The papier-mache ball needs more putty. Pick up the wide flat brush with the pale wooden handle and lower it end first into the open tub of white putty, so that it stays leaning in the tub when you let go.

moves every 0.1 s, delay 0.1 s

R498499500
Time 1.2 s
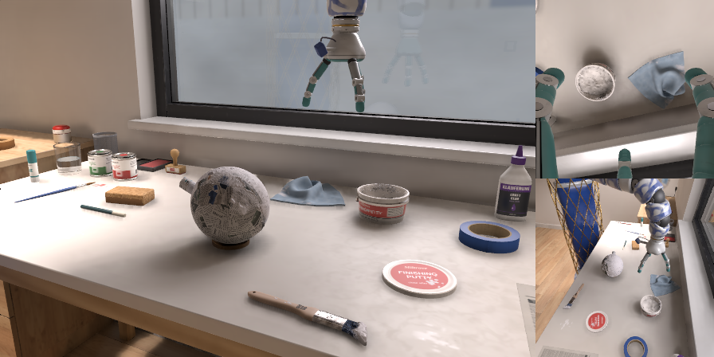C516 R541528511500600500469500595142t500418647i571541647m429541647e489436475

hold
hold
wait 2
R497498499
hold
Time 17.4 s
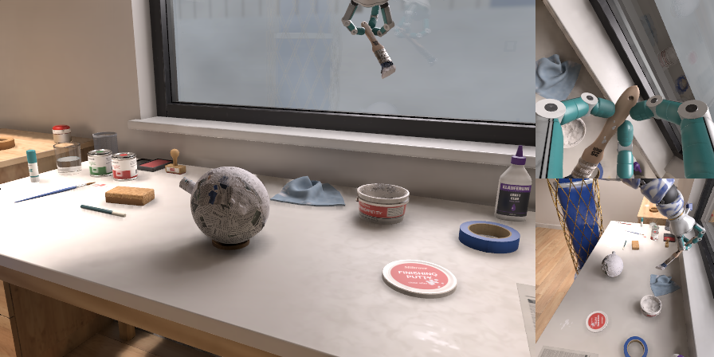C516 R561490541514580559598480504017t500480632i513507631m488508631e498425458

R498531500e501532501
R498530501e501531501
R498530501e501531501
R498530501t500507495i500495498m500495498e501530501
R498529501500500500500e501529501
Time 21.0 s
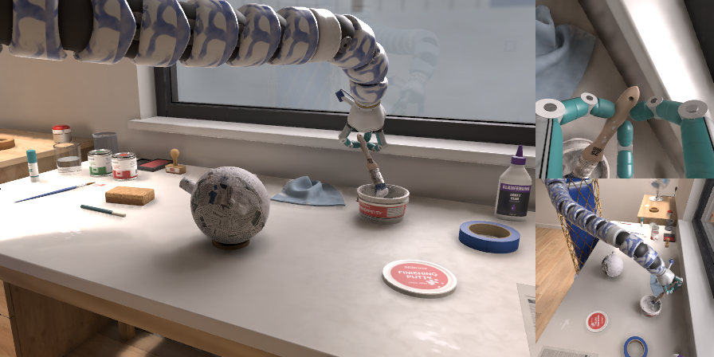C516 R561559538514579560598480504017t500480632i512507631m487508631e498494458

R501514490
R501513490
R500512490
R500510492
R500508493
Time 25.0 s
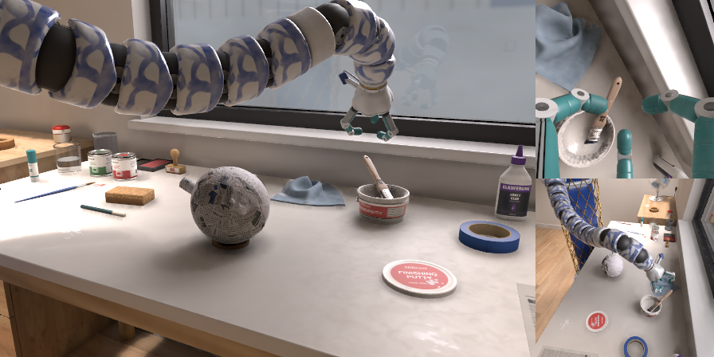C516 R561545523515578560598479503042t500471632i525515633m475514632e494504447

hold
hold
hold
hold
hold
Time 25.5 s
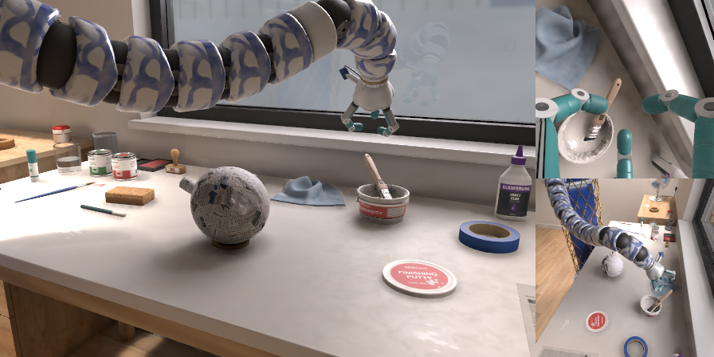C516 R561544522514578560598480503042t500471632i525515633m475514632e495503447

hold
hold
hold
hold
hold
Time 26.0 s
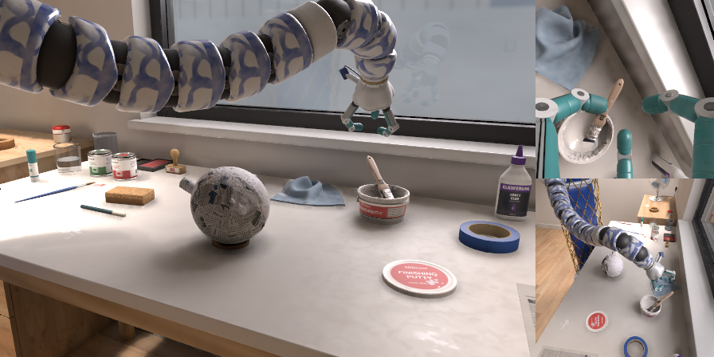C516 R561544522514578560598480503042t500471632i525515633m475514632e495503447

hold
hold
hold
hold
hold
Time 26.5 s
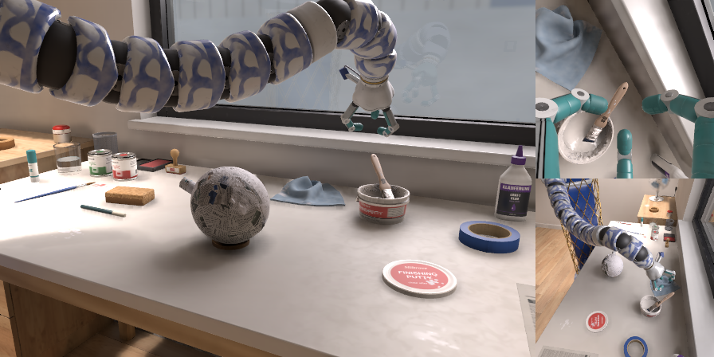C516 R561544522514578560598480503042t500471632i525515633m475514632e495503447

hold
hold
hold
hold
hold
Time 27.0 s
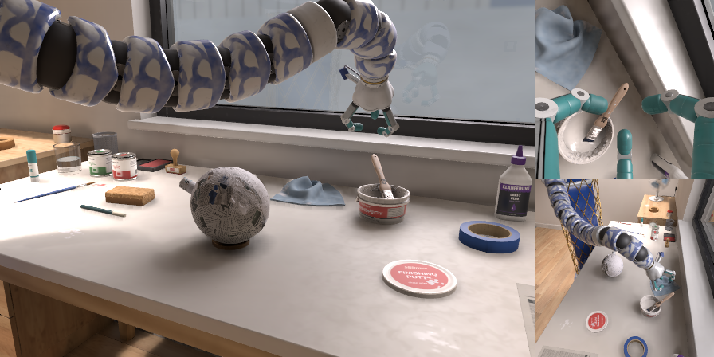C516 R561544522514578560598480503042t500471632i525515633m475514632e495503447

hold
hold
hold
hold
hold
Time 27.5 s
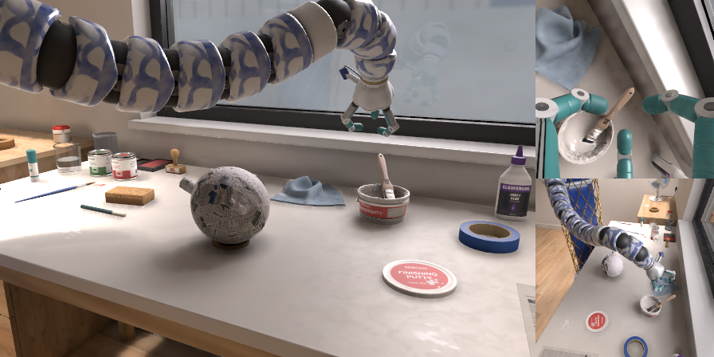C516 R561544522514578560598480503042t500471632i525515633m475514632e495503447

done
